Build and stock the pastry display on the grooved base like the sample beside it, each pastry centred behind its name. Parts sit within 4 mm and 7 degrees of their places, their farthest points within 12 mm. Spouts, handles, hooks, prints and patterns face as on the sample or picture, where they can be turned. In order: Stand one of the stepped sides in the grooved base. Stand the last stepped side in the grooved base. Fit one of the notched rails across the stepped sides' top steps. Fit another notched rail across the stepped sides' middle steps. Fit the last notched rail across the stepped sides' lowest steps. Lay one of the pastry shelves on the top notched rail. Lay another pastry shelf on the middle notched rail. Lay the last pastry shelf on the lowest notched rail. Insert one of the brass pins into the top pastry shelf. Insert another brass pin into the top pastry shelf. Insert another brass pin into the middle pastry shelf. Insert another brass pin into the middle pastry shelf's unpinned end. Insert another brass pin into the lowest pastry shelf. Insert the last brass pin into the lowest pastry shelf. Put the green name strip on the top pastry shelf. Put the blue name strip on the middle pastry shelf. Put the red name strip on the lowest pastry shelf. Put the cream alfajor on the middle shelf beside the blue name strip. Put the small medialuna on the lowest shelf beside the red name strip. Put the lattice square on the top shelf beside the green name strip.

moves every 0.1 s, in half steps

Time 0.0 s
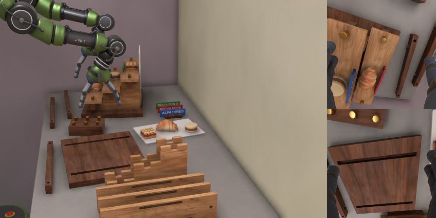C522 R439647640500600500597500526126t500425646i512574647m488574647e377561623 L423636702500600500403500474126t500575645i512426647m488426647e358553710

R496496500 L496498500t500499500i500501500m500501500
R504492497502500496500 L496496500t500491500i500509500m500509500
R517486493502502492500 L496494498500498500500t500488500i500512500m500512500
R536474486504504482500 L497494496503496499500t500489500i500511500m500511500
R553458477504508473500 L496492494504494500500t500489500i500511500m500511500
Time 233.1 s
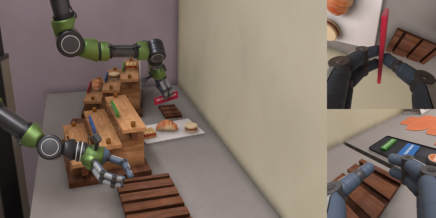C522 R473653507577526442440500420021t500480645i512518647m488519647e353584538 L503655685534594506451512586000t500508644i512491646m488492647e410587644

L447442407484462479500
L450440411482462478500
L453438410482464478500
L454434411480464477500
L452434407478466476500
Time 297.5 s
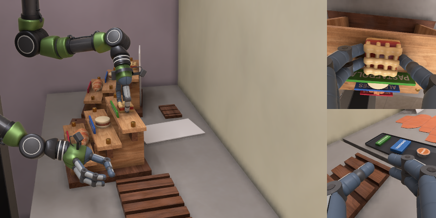C522 R460653509577526442440500420021t500480645i512518647m488519647e340584539 L466637606501600500529500404047t500533645i512469646m488469646e377587645

hold
Lt500499500i500501500m500501500
Lt500499500i500501500m500500501
Lt500502500i500498500m500498500
Lt500503500i500497500m500497500
Lt500504500i500495500m500496500
Lt500506500i500494500m500494500
Li500495500
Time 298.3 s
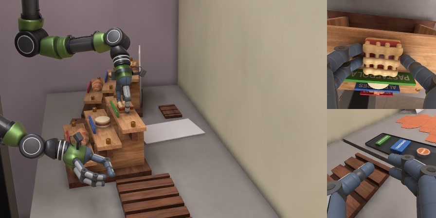C522 R460653509577526442440500420021t500480645i512518647m488519647e340584539 L466637606501600500529500404058t500538645i512463646m488463647e377587645

hold
Li500498500m500498500
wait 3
L500484500
L498466499
L498440499
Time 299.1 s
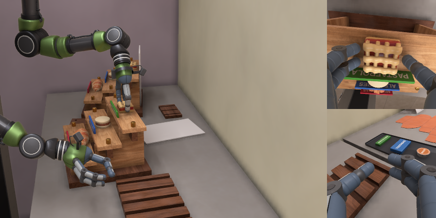C522 R460653509577526442440500420021t500480645i512518647m488519647e340584539 L466635606501600500529500404062t500540645i512461646m488461647e378587645

L497422501
L499400502
L500386500
L500374500
L498370499
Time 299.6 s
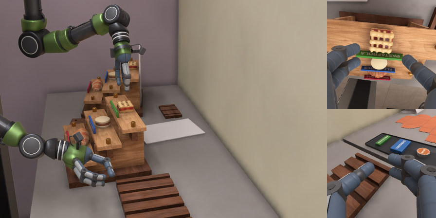C522 R460653509577526442440500420021t500480645i512518647m488519647e340584539 L466614606501600500529500404062t500540645i512461646m488461647e382588644

L497376501
L497390501
L497414501
L497438501
L496466500
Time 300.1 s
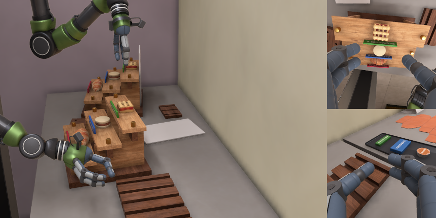C522 R460653509577526442440500420021t500480645i512518647m488519647e340584539 L466593606501600500529500404062t500540645i512461646m488461647e393588641

L497484501
hold
L497498501
hold
hold
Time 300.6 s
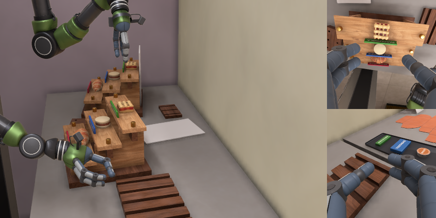C522 R460653509577526442440500420021t500480645i512518647m488519647e340584539 L466591606501600500529500404062t500540645i512461646m488461647e395588641

hold
hold
hold
hold
hold
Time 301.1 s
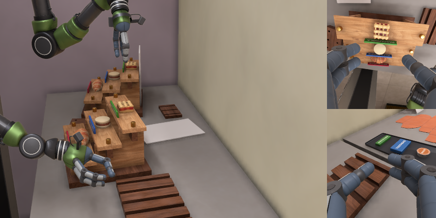C522 R460653509577526442440500420021t500480645i512518647m488519647e340584539 L466591606501600500529500404062t500540645i512461646m488461647e395588641

done
